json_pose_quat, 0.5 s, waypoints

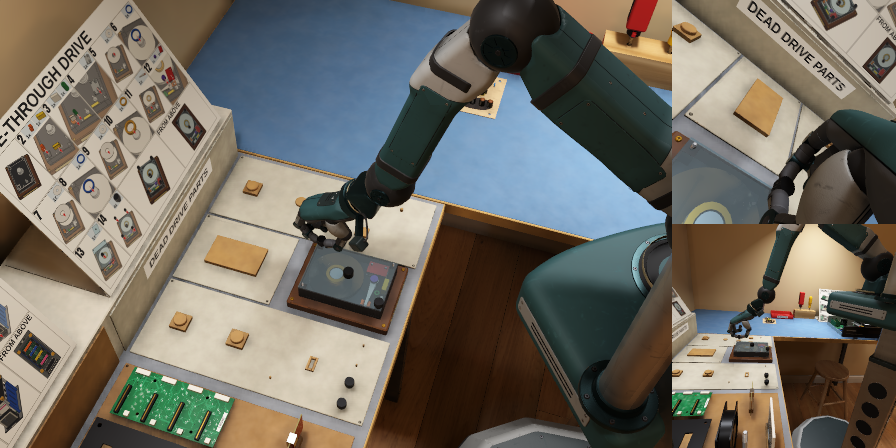R 439 378 61, -1 0 -100, 73 68 -1, 3, tips 18 33 106, 18 58 108, 6 45 63. Base. Camera -340 606 1145, 59 -19 -79, -31 -95 0
{"arm": {"position": [0.439, 0.378, 0.061], "rotation": [0.003, -0.398, -0.918, 0.003], "gripper": 0.003, "thumb": [0.018, 0.033, 0.106], "index": [0.018, 0.058, 0.108], "middle": [0.006, 0.045, 0.063]}, "base": [0.000, 0.000, 0.000]}

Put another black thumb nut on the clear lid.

{"arm": {"position": [0.451, 0.376, 0.053], "rotation": [0.001, -0.401, -0.916, 0.002], "gripper": 0.000, "thumb": [0.018, 0.039, 0.104], "index": [0.020, 0.051, 0.105]}, "base": [0.000, 0.000, -0.001]}
